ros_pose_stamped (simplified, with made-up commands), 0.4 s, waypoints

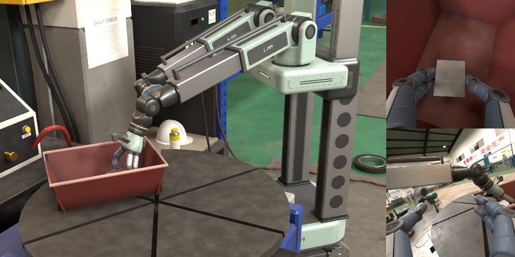R 569 188 208, -12 99 11, 94 15 -31, 91, tips 0 -54 145, 12 53 147, -12 53 147. L 774 432 39, 47 17 -87, 33 -94 0, 44, tips 0 30 145, 12 -31 147, -12 -31 147. Camera 912 1860 739, -25 -90 -36, -96 27 -2
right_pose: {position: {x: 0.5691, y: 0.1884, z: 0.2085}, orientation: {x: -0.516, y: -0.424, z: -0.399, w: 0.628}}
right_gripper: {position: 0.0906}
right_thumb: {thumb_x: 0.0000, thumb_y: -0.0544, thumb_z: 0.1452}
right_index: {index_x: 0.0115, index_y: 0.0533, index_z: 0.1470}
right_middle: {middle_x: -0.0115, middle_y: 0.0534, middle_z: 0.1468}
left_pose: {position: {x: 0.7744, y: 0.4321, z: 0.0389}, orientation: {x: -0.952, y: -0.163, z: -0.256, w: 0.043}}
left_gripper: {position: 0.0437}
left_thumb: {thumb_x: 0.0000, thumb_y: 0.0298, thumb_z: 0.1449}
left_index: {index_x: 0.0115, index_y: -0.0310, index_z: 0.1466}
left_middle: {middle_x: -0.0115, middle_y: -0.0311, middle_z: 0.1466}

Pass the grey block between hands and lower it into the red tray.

right_pose: {position: {x: 0.5688, y: 0.1890, z: 0.2084}, orientation: {x: -0.516, y: -0.424, z: -0.399, w: 0.628}}
right_gripper: {position: 0.0916}
right_thumb: {thumb_x: 0.0000, thumb_y: -0.0546, thumb_z: 0.1452}
right_index: {index_x: 0.0115, index_y: 0.0536, index_z: 0.1469}
right_middle: {middle_x: -0.0115, middle_y: 0.0536, middle_z: 0.1467}
left_pose: {position: {x: 0.7738, y: 0.4321, z: 0.0406}, orientation: {x: -0.952, y: -0.163, z: -0.256, w: 0.043}}
left_gripper: {position: 0.0481}
left_thumb: {thumb_x: 0.0000, thumb_y: 0.0328, thumb_z: 0.1451}
left_index: {index_x: 0.0115, index_y: -0.0348, index_z: 0.1465}
left_middle: {middle_x: -0.0115, middle_y: -0.0349, middle_z: 0.1465}
